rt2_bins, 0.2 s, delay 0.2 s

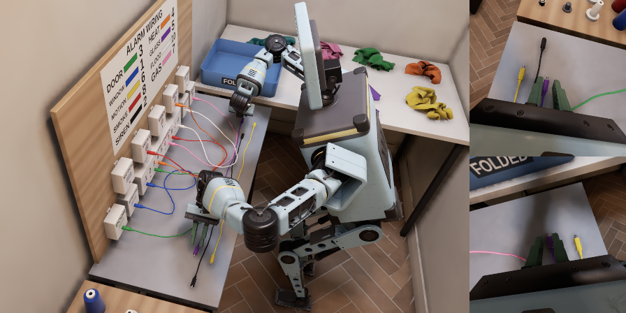R 448 -287 854, -1 -65 -76, -100 0 1, 20. L 447 452 853, 1 64 -76, 100 -1 0, 20. Base. Camera 248 1186 1975, 11 -72 -69, -97 -22 9

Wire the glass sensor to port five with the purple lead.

0 128 128 121 128 128 129 209 128 128 122 128 128 128 209 128 128 128
